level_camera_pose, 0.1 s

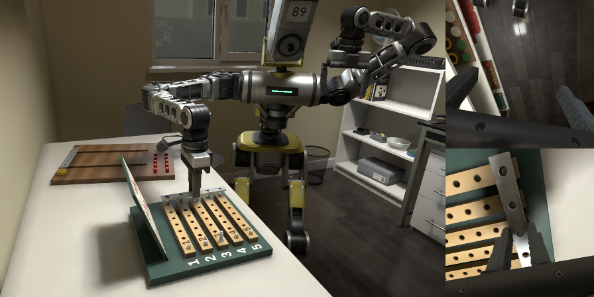R -62 419 785, 0 100 0, -39 0 92, 21. L 369 165 967, 0 100 0, 100 0 -4, 110. Base. Camera 486, 1 35 94, 100 -4 0
R485605446500600500461500592021 L592541492500600500600500496110 B500500500

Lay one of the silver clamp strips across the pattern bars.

R485607446500600500461500592000
